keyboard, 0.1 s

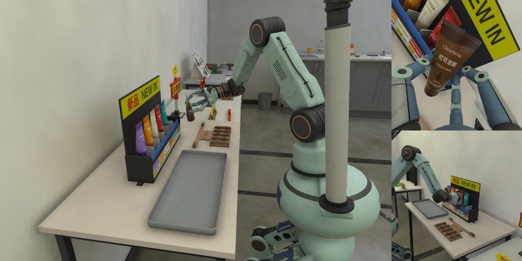R -40 366 1200, -94 30 -15, -25 -34 91, 32, tips 0 -58 147, 7 2 146, -7 2 146. Base. Camera 567, 0 39 92, 100 1 0

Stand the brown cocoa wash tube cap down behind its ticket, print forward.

> a15 f2 w16 k7 e5 j2 x15
